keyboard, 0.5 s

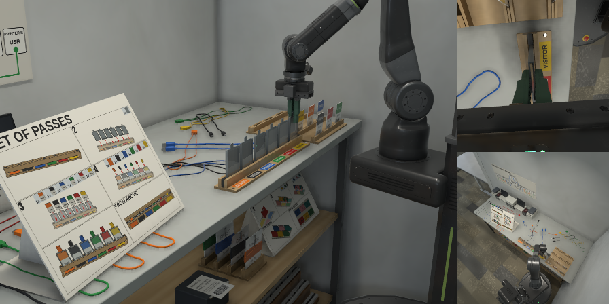R 204 419 1643, 1 100 0, 86 -1 -51, 6. Base. Camera 1413, 0 31 95, 100 0 0

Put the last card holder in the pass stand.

> f4 z22
